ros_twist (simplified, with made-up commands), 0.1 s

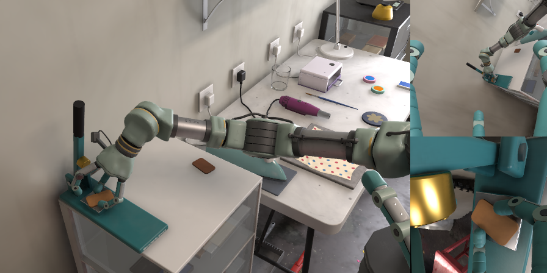R 724 -453 48, 61 13 -78, -76 -18 -62, 49, tips 0 -39 141, 25 16 140, -25 16 139. L 364 73 433, 12 -99 -7, -90 -8 -42, 142, tips 0 82 147, 71 -41 147, -71 -41 147. Camera 583 338 792, -14 -79 -59, -99 16 1

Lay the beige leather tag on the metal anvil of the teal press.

right_twist: {linear: {x: 0.002, y: -0.001, z: 0.017}, angular: {x: 0.00, y: 0.00, z: 0.00}}
right_gripper: {position: 0.052}
right_thumb: {thumb_x: 0.000, thumb_y: 0.000, thumb_z: 0.000}
right_index: {index_x: 0.017, index_y: 0.014, index_z: -0.001}
right_middle: {middle_x: -0.009, middle_y: 0.004, middle_z: -0.001}
left_twist: {linear: {x: 0.000, y: 0.000, z: 0.000}, angular: {x: 0.00, y: 0.00, z: 0.00}}
left_gripper: {position: 0.142}
left_thumb: {thumb_x: 0.000, thumb_y: 0.000, thumb_z: 0.000}
left_index: {index_x: 0.000, index_y: 0.000, index_z: 0.000}
left_middle: {middle_x: 0.000, middle_y: 0.000, middle_z: 0.000}
